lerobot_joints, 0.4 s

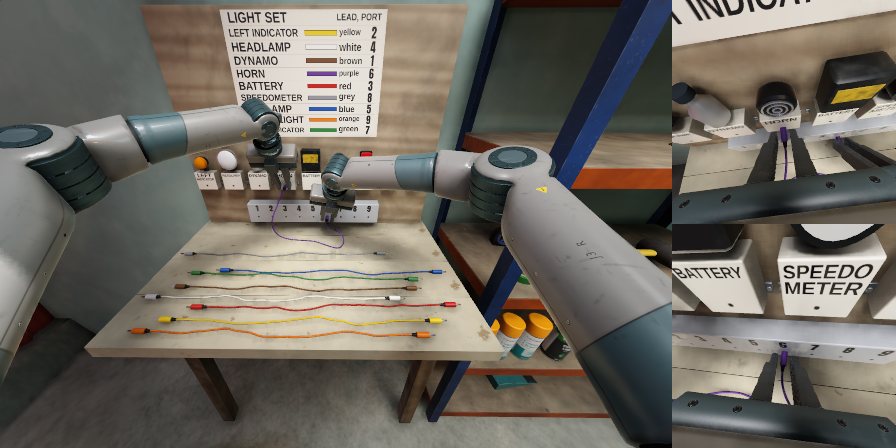R joints 106 9 -108 72 -101 57 -106, 840 25 61, 57 13 -81, -1 -98 -17, 23. L joints 111 25 -101 73 -97 71 -130, 852 168 177, 57 -1 -82, -1 -100 0, 22. Torso joints 519. Base. Camera 147 0 448, 86 -1 -51, -1 -100 0
{"right_j1.pos": 105.6, "right_j2.pos": 9.3, "right_j3.pos": -108.4, "right_j4.pos": 72.0, "right_j5.pos": -100.6, "right_j6.pos": 56.8, "right_j7.pos": -105.9, "right_grip.pos": 18, "left_j1.pos": 111.5, "left_j2.pos": 25.1, "left_j3.pos": -100.5, "left_j4.pos": 73.0, "left_j5.pos": -97.4, "left_j6.pos": 70.7, "left_j7.pos": -130.4, "left_grip.pos": 18, "t1.pos": 519.4, "forward.pos": 0.0, "left.pos": 0.0, "turn_left.pos": 0.0}

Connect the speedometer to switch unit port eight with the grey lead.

{"right_j1.pos": 112.3, "right_j2.pos": 13.2, "right_j3.pos": -107.8, "right_j4.pos": 87.1, "right_j5.pos": -101.2, "right_j6.pos": 61.4, "right_j7.pos": -95.9, "right_grip.pos": 18, "left_j1.pos": 117.5, "left_j2.pos": 30.0, "left_j3.pos": -102.3, "left_j4.pos": 84.0, "left_j5.pos": -97.1, "left_j6.pos": 76.0, "left_j7.pos": -119.6, "left_grip.pos": 18, "t1.pos": 519.5, "forward.pos": 0.2, "left.pos": 0.0, "turn_left.pos": 0.0}
